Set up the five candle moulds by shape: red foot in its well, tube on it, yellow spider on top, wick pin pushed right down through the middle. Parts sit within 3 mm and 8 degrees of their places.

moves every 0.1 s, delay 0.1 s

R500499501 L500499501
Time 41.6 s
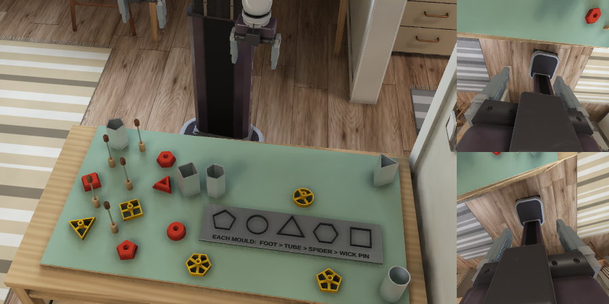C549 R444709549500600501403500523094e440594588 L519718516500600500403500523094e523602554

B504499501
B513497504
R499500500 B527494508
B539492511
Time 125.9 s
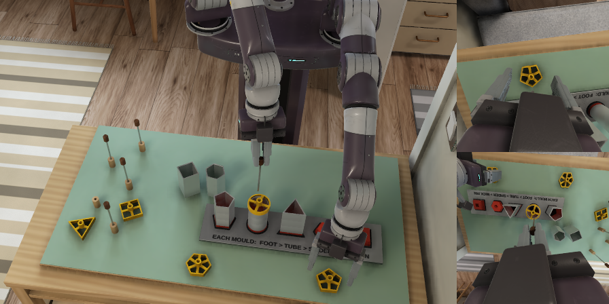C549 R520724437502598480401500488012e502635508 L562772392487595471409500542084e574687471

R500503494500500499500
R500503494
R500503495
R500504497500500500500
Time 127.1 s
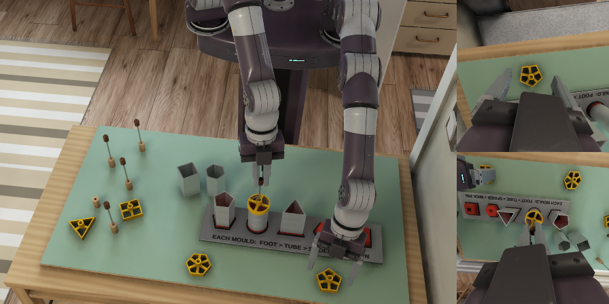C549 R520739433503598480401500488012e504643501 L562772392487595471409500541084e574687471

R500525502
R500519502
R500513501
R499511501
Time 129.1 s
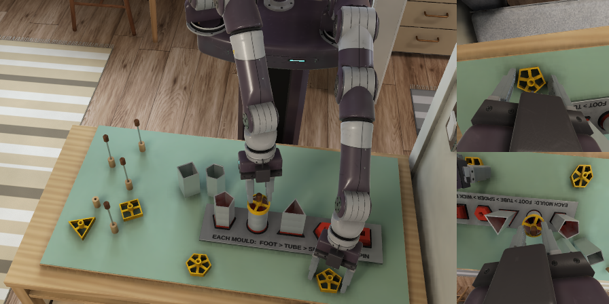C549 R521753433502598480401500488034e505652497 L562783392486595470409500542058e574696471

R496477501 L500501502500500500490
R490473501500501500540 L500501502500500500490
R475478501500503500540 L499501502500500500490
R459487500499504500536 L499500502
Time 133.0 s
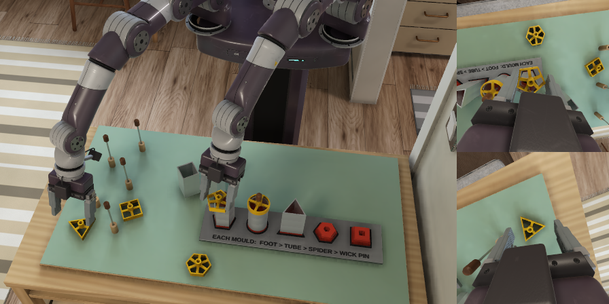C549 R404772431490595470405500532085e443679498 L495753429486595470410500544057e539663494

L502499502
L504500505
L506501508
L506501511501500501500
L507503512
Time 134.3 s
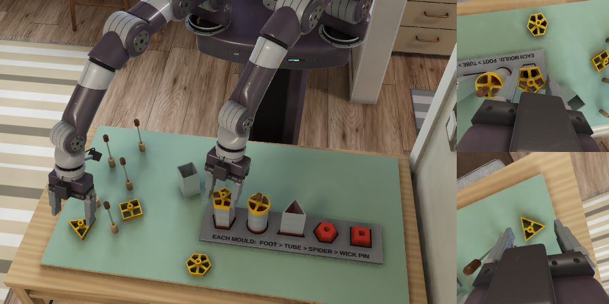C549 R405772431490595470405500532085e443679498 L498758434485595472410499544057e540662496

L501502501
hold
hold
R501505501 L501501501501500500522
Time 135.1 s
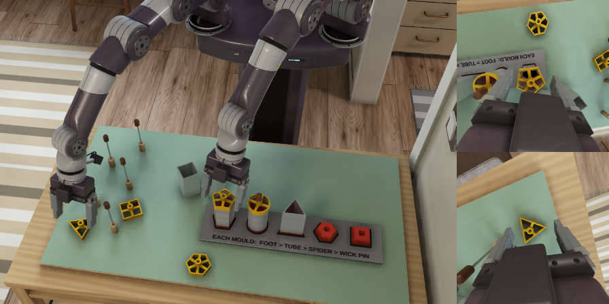C549 R405777431490595470405500532085e443683497 L498759434486595472410500544079e540663495

R501511502499500500460 L501497502
R501504501499500500460 L501493501
R501502501500500500460 L502486501
R501500501500500501490 L505474503
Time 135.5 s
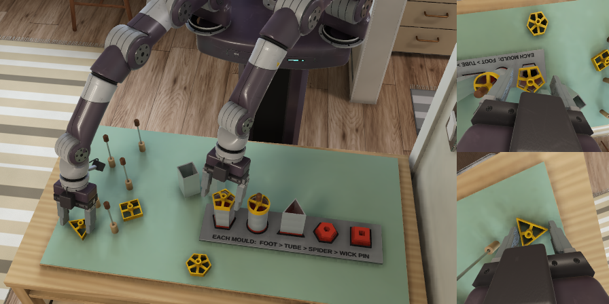C549 R405783431490595469405500532059e443688497 L498758434486595472410499544079e540662496

R501500501500500501490 L509466505501501499500
R501500501500500500490 L522465512503504498500
R501499501 L535470520504506498500
R501494501 L544479525505507497500
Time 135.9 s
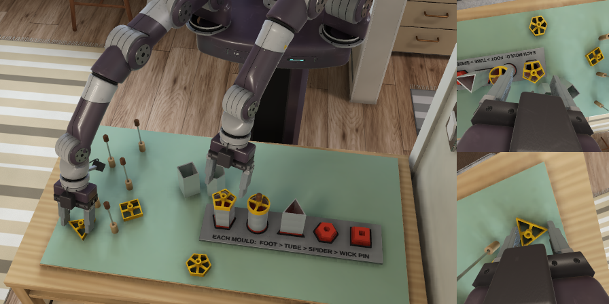C549 R405783431490595469405500532059e443689497 L501747435486595473411500545079e544652499

R502486501 L549487527506508496500
R502471501 L551492529507509496500
R502459501 L552496530507509496500
R504449502 L553498530506508495500
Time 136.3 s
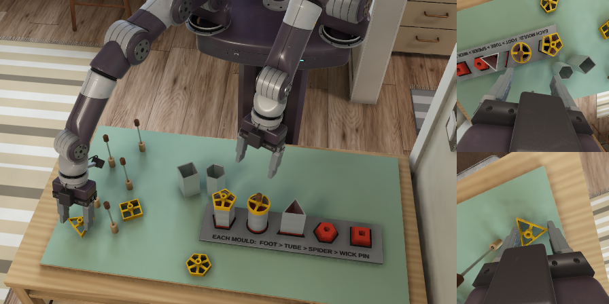C549 R405777431490595469405500532059e443683497 L521739447487598482417499556079e556640505

R506445502 L552500529506508495500
R511445500500499500500 L552502529506509495500
R517451499500497500500 L552502528505509494500
R528466499501496500500 L550503527505508494500
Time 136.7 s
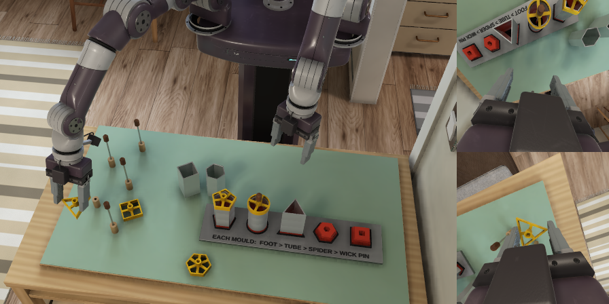C549 R407756431490594468405500531059e446665500 L543739458491599491425499566079e566634511

R539480499501494500500 L546504525505507495500
R549490497500493500500 L539505522504506496500
R555493496500492499500 L531505517503505496500
R558495497500491499500 L520505511502503497500
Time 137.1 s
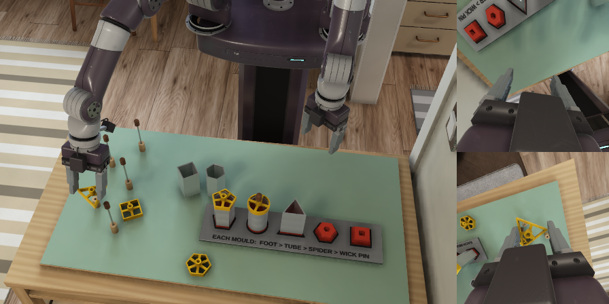C549 R422746430492594468403499524059e454654501 L561741468497600498432499574079e573631515

R559496497500491499500 L512504507501502498500
R559496497500491499500 L506502504
R559496497500491500500
R558495497500492500500
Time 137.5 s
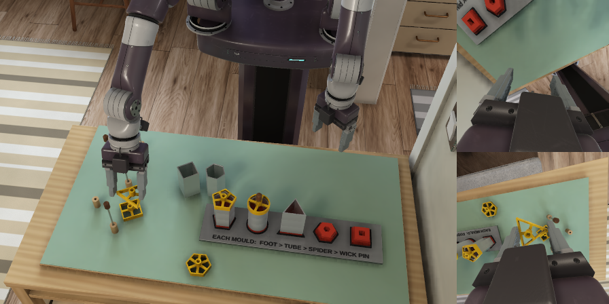C549 R446744428496594467401500511059e466648501 L567743471500600500435500576079e575631515

R558495497500492499500
R559496498501491499500
R558496497500491499500
R558496497500491499500
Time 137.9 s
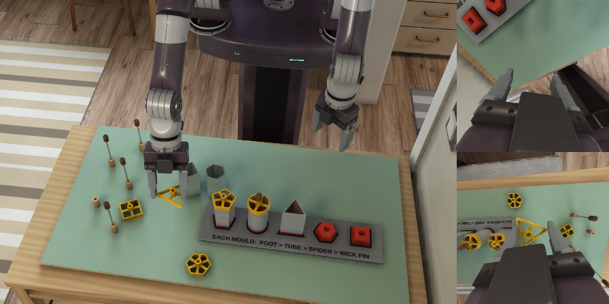C549 R471742427500595468400499499059e478644500 L567743471500600500435500576079e575631515

R558497497500491499500
R558497497500491500500
R558498498500492500500
R558499498500492499500
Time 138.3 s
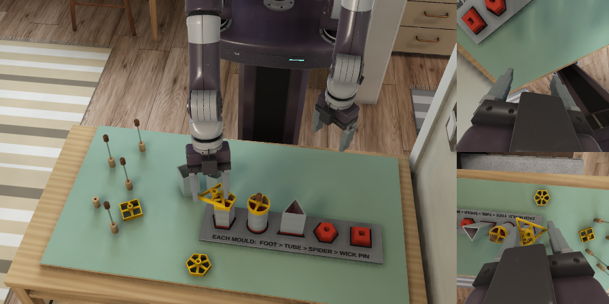C549 R495741425504595468401499486059e490644499 L567743471500600500435500576079e575631515

R558501497500491499500
R557503497500491499500
R557505497499491499500
R553508497499492499500
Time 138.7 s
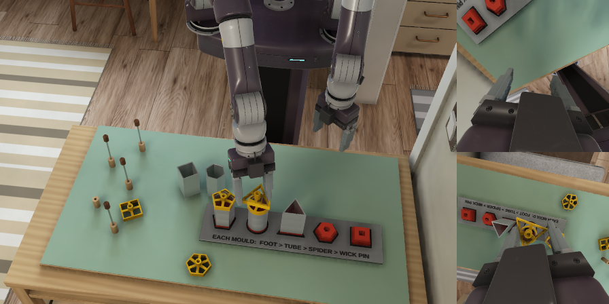C549 R519742424508595469403499474059e502648498 L567743471500600500435500576079e575631515

R549512498499493499500
R538517499500494499500
R526518499500496499500
R513516499
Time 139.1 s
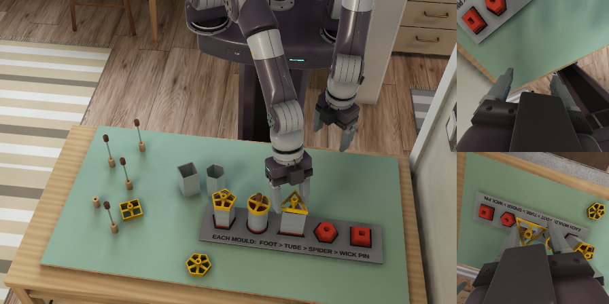C549 R540747423511595470407500464059e512656496 L567743471500600500435500576079e575631515

R504511500
R500505501
hold
hold
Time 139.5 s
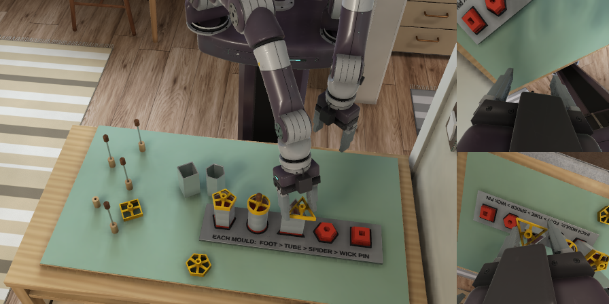C549 R543753422512595470407500463059e514661494 L567743471500600500435500576079e575631515

R499499501
hold
R498500501 L498500501
R497500501
L498499501
hold
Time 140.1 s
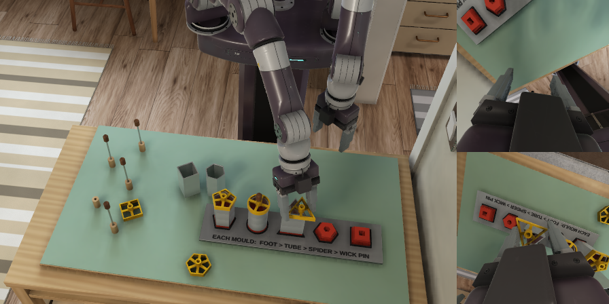C549 R543753422512595470407500463059e514661494 L567743471500600500435500576079e575631515

hold
hold
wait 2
R497500506
R495501511499500500500
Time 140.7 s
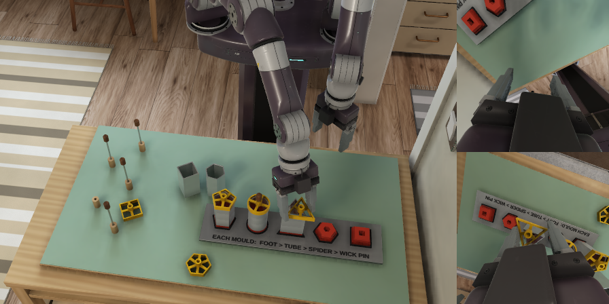C549 R543753422512595470407500463059e514661494 L567743471500600500435500576079e574631515

R494502513
R495503512500501501500
R496504509
R497505506
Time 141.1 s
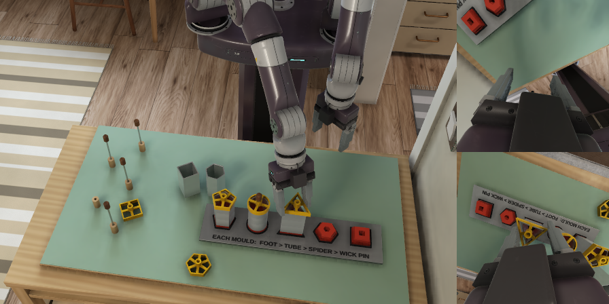C549 R541754427511594469407499464059e513658496 L567743471500600500435500576079e574631515

R498505503
R499505501
R500506501
R500506502
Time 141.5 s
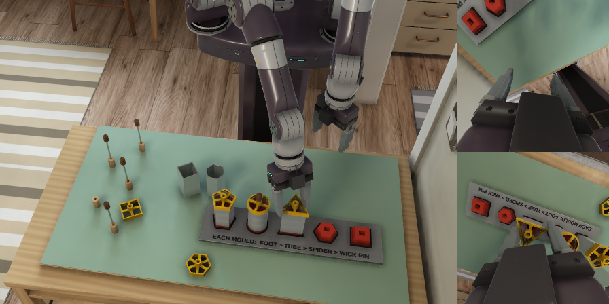C549 R540757427511595470407499464059e513659496 L567743471500600500435500576079e574631515

R500505502
R500504501
R499502501
hold
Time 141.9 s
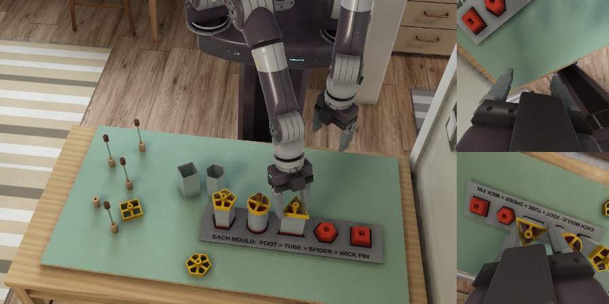C549 R540759428511595469407500464059e514660495 L567743471500600500435500576079e574631515

hold
R499501501500500500522
hold
R499499501
